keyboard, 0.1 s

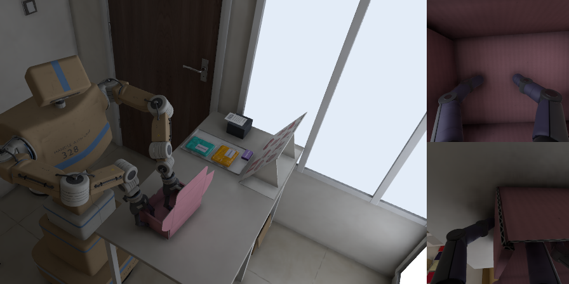R -151 1278 877, 35 92 -14, 54 -8 84, 2, tips 0 -10 143, 0 9 144. L -41 1278 978, 25 95 -17, -58 1 -81, 47, tips 0 32 146, 0 -31 147. Base. Camera 1297, 7 66 74, 100 -10 0

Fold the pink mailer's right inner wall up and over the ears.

R> x2 L> r3 z10 thumb 0 2 0 index 0 -2 0
